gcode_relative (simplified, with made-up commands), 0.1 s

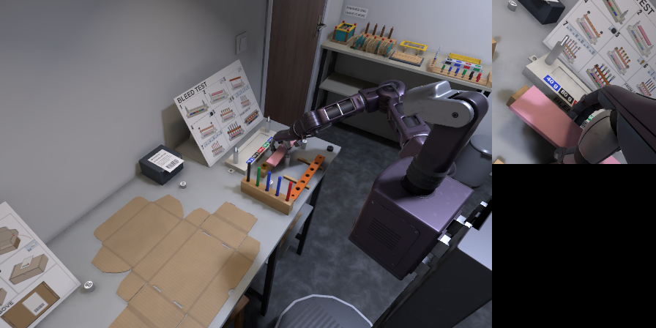R 540 -126 79, 0 -1 -100, 96 28 0, 36, tips 12 14 104, 20 62 105, 5 62 105, -8 35 48, -18 34 43. Base. Camera -31 564 843, 54 -49 -69, -65 -76 3

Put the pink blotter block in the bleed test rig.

G91 G1 X21.1 Y5.5 Z-1.8 A0.0 B0.0 C0.0 S20.8
